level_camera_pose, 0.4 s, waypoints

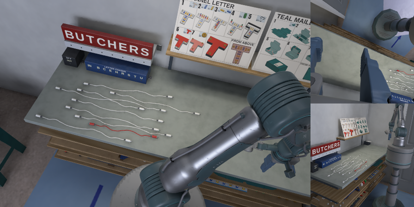R 509 952 365, 0 100 0, -99 0 12, 90. Base. Camera 1255, 6 82 57, 100 -7 0
R627738341500600500401500512090 B500500500

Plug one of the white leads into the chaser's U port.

R627749341500600500401500512090 B500499500
